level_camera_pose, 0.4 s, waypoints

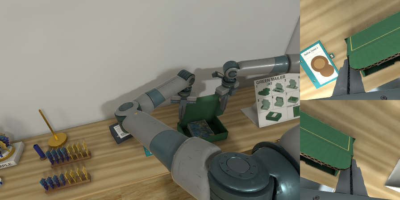R 374 691 793, 3 100 7, 86 -7 51, 2. L 120 693 740, -6 100 6, 99 6 -12, 2. Base. Camera 1645, -5 60 80, 100 8 0
R594673448503600507586493551002 L530673435494600506599506488002 B500500500

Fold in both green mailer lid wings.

R591675445498599513597499522000 L534675433497599513598500519001
